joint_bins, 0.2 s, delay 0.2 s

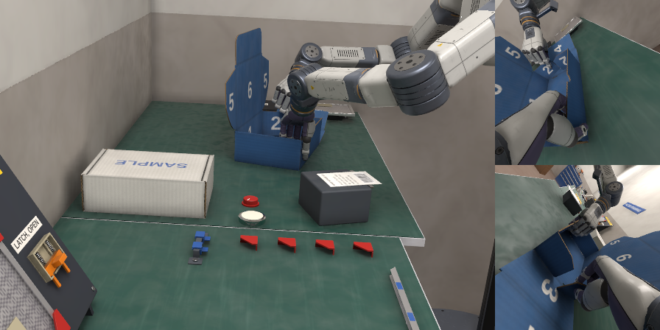R joints 18 40 -23 88 85 -58 -83, 546 -228 50, 35 15 -92, 13 97 20, 0, tips 8 44 121, 17 53 126, 6 45 63, -10 43 56, -22 42 51. L joints 55 28 -80 86 78 -54 -36, 504 28 33, 1 9 -100, -7 99 9, 12, tips 22 -37 123, 19 -67 126, 4 -62 125, -13 -65 122, -27 -63 109. Torso joints 771. Camera 615 1524 520, 2 -94 -33, -100 -3 5

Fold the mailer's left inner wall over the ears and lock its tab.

138 124 124 115 134 114 110 0 128 128 128 128 128 128 128 128 128 128 128 128 128 128 128 122 131 128 144 105 129 164 0 128 128 128 128 128 128 128 128 128 128 128 128 128 128 128 128
